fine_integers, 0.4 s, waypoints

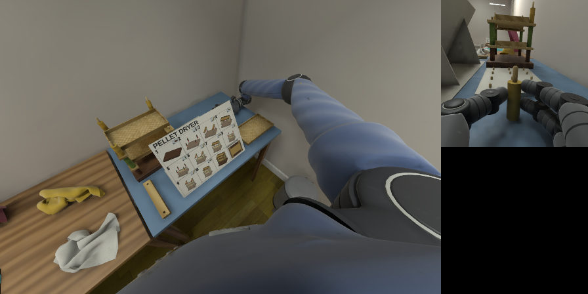R 857 -250 823, -26 96 -8, 96 26 0, 17, tips 0 -20 176, 15 18 178, -15 19 178. Base. Camera 128 -31 1482, 57 -20 -80, -33 -94 0
85653,-25035,82258,-10662,-13901,-9741,1651,0,-2044,17635,1517,1836,17781,-1517,1879,17806,0,0,0

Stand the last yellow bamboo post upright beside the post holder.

85657,-25027,82315,-10666,-13908,-9740,2266,0,-2427,17648,1517,2218,17793,-1517,2259,17817,3,5,2
